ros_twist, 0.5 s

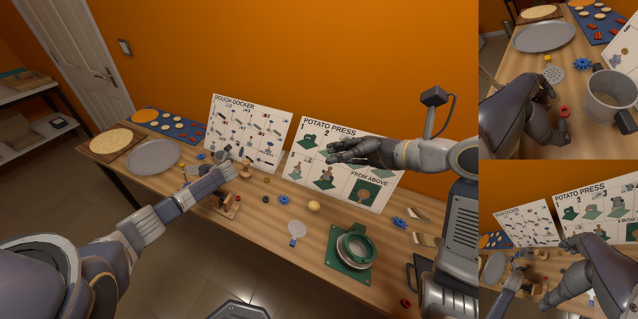R 486 -149 373, 5 86 -50, 88 -27 -38, 96, tips 15 -12 123, 21 106 124, 4 106 125, -13 107 122, -28 104 102. L 633 249 26, 47 -4 -88, -9 -100 0, 26, tips 16 -19 106, 17 -75 107, 6 -43 74, -10 -40 66, -22 -40 59. Base. Head 11 46. Camera 113 16 694, 68 14 -72, 20 -98 0

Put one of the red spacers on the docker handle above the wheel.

right_twist: {linear: {x: 0.000, y: 0.000, z: 0.000}, angular: {x: 0.00, y: 0.00, z: 0.00}}
right_gripper: {position: 0.096}
right_thumb: {thumb_x: 0.000, thumb_y: 0.000, thumb_z: 0.000}
right_index: {index_x: 0.000, index_y: 0.000, index_z: 0.000}
right_middle: {middle_x: 0.000, middle_y: 0.000, middle_z: 0.000}
right_ring: {ring_x: 0.000, ring_y: 0.000, ring_z: 0.000}
right_little: {little_x: 0.000, little_y: 0.000, little_z: 0.000}
left_twist: {linear: {x: 0.023, y: -0.003, z: -0.050}, angular: {x: 0.00, y: 0.00, z: 0.00}}
left_gripper: {position: 0.013}
left_thumb: {thumb_x: 0.001, thumb_y: -0.016, thumb_z: -0.004}
left_index: {index_x: 0.002, index_y: 0.022, index_z: -0.007}
left_middle: {middle_x: 0.000, middle_y: 0.000, middle_z: -0.004}
left_ring: {ring_x: 0.000, ring_y: 0.000, ring_z: -0.005}
left_little: {little_x: 0.000, little_y: 0.000, little_z: -0.003}
cmd_vel: {linear: {x: 0.000, y: 0.000}, angular: {z: 0.000}}
head: {pan: 0.00, tilt: 0.00}
